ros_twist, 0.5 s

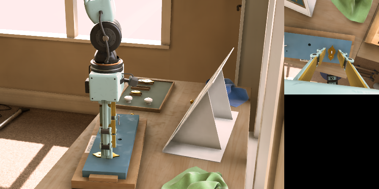R 583 -23 87, 0 0 -100, -20 -98 0, 56. Base. Camera 558 -1182 705, 10 92 -37, 99 -10 1

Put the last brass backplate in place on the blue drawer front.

twist: {linear: {x: 0.043, y: 0.154, z: 0.108}, angular: {x: 0.01, y: 0.00, z: -0.05}}
gripper: {position: 0.056}
cmd_vel: {linear: {x: 0.000, y: 0.000}, angular: {z: 0.000}}
